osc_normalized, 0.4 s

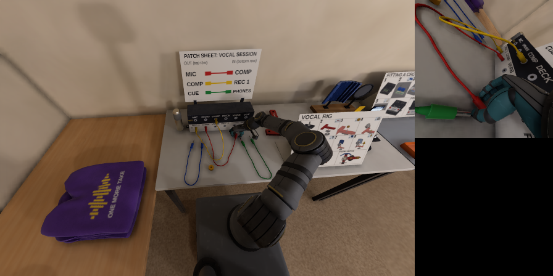R 551 -77 13, 13 -5 -99, 37 93 0, 28, tips 12 19 104, 17 59 105, 3 60 105. Base. Head -5 52. Camera 14 152 700, 61 -5 -79, -9 -100 0

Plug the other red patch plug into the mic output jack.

[0.000, 0.000, 0.000, 0.000, 0.000, 0.000, 0.56, 0.001, 0.042, 0.000, 0.000, -0.023, -0.001, 0.000, -0.027, -0.003, 0.000, 0.000, 0.000, 0.000, 0.000]
